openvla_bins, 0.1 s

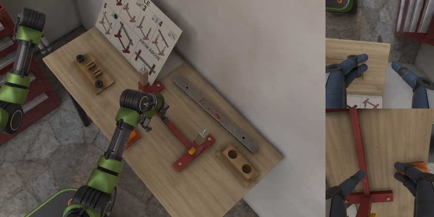R -30 46 1261, 3 49 87, -75 58 -31, 57, tips 0 -38 146, 12 37 147, -12 37 147. L -502 -262 1347, -4 41 91, -64 -71 29, 47, tips 0 32 145, 12 -32 146, -12 -32 146. Base. Camera 1270, 4 -41 -91

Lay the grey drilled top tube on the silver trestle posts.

128 128 128 128 128 128 117 128 128 128 128 128 128 128 128 128 128 128 128 128 128 128 97 128 128 128 128 128 128 128 128 128 128 128 128
